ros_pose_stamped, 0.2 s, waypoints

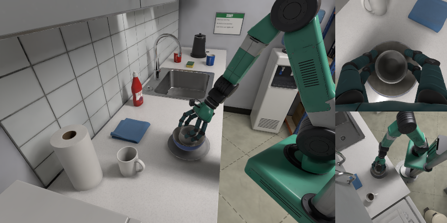R 402 274 1011, 13 60 -79, 98 -22 0, 60, tips 18 -38 147, 18 38 147, -18 43 147, -18 -43 147. Camera -67 624 1520, 72 -39 -57, -48 -88 0
pose: {position: {x: 0.4023, y: 0.2744, z: 1.0108}, orientation: {x: -0.738, y: -0.593, z: -0.252, w: 0.202}}
gripper: {position: 0.0596}
thumb: {thumb_x: 0.0180, thumb_y: -0.0380, thumb_z: 0.1469}
index: {index_x: 0.0184, index_y: 0.0377, index_z: 0.1467}
middle: {middle_x: -0.0184, middle_y: 0.0435, middle_z: 0.1467}
ring: {ring_x: -0.0184, ring_y: -0.0432, ring_z: 0.1467}

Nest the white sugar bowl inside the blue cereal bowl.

pose: {position: {x: 0.4017, y: 0.2741, z: 0.9936}, orientation: {x: -0.738, y: -0.593, z: -0.252, w: 0.202}}
gripper: {position: 0.0600}
thumb: {thumb_x: 0.0181, thumb_y: -0.0381, thumb_z: 0.1470}
index: {index_x: 0.0184, index_y: 0.0374, index_z: 0.1467}
middle: {middle_x: -0.0184, middle_y: 0.0004, middle_z: 0.1346}
ring: {ring_x: -0.0184, ring_y: -0.0002, ring_z: 0.1347}
